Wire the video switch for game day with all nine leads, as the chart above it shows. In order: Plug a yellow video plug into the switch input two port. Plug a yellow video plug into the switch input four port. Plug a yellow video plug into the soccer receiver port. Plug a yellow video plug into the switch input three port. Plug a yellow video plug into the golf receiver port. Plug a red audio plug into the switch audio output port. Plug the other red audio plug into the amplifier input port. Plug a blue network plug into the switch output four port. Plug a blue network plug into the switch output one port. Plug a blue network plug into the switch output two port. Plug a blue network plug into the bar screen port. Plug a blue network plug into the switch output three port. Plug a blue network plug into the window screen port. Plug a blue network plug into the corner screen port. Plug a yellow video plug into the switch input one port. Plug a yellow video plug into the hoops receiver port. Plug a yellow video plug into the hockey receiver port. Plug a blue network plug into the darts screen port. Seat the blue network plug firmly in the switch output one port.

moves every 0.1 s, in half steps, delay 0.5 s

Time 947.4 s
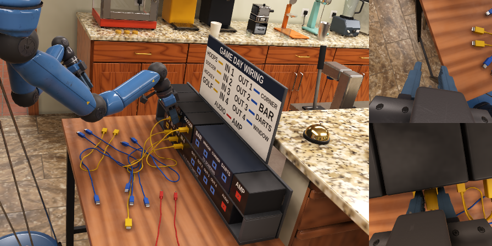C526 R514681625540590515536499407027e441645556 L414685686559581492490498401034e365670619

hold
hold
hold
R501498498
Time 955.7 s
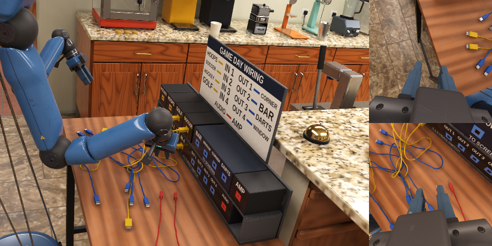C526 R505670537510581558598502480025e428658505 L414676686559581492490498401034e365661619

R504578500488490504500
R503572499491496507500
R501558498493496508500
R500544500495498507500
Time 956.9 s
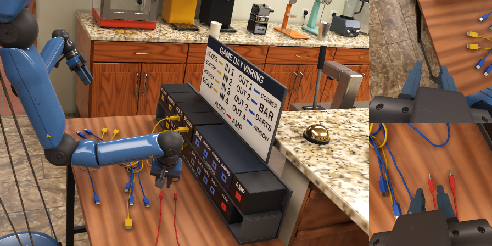C526 R508698536499592539600501501025e430658508 L414676686559581492490498401034e365661619

R501542509
R500544506498500499500
R499538504
R499526502
R500514500
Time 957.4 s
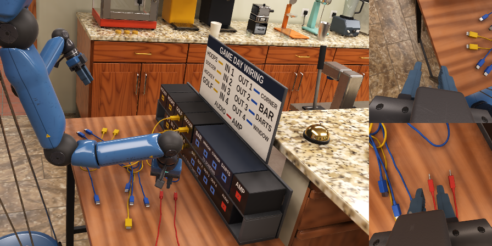C526 R508702537499592539600501501025e430658508 L414676686559581492490498401034e365661619

hold
hold
R500498500500500500475
hold
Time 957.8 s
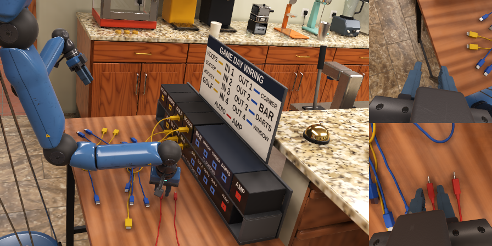C526 R508710538499592539600501501025e429658508 L414676686559581492490498401034e365661619

hold
hold
hold
hold
hold
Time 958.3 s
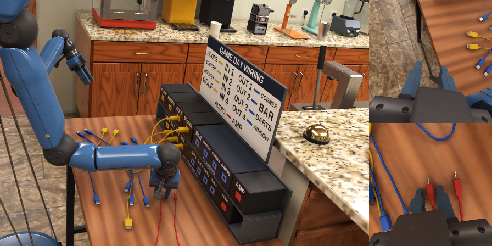C526 R508711538499592539600500501025e429658508 L414676686559581492490498401034e365661619

hold
hold
hold
R498500499
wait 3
R500476500
R503448499501502498500
R508424495502506494500
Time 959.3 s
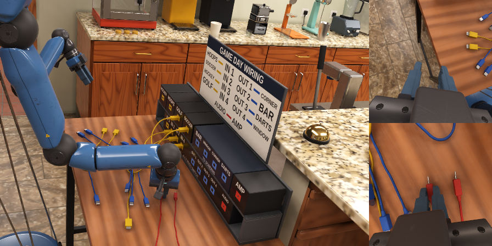C526 R508711538499592539600500501010e429658508 L414676686559581492490498401034e365661619

R514408491503512493500
R520398488504518491500
R525402486504522491500
R533426481502528494500
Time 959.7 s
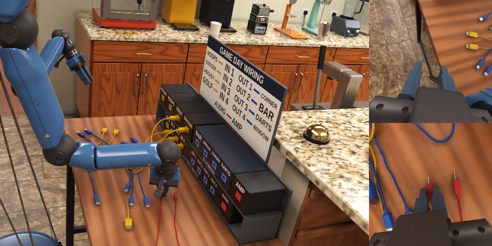C526 R508705538500592539600500501010e429658508 L414676686559581492490498401034e365661619

R539454477501532498500
R542478474500536500500
R542494474501536503500
R542498474501536503500
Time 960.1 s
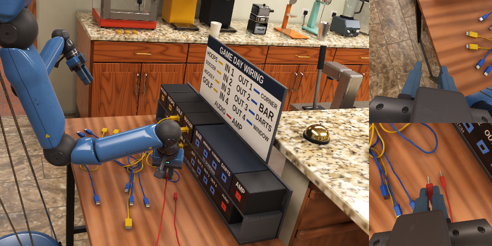C526 R512684535512591540599493488010e430657507 L414676686559581492490498401034e365661619

R542500475499536502500
R540500475499536502500
R540500475501536503500
R541500473501536503500
